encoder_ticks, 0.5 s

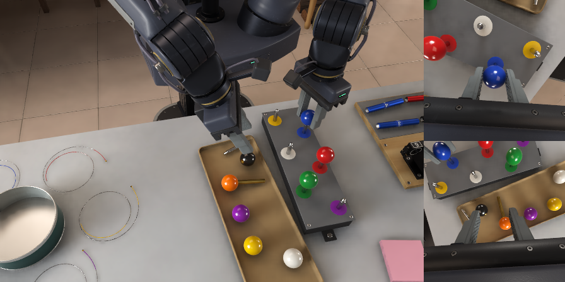R joints 19 28 30 92 -13 52 -56, 523 -148 152, 18 41 -89, 92 -38 1, 45. L joints -11 42 21 91 -36 60 -32, 485 27 89, 5 -4 -100, -99 -16 -5, 34. Torso joints 428. Camera 870 -350 664, -56 22 -80, 37 93 0
2266,2370,2387,3099,1902,2642,1406,45,1919,2529,2283,3081,1635,2735,1683,34,428

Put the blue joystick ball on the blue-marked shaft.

2266,2370,2386,3099,1901,2642,1406,45,2019,2564,2439,3084,1519,2789,1034,0,428
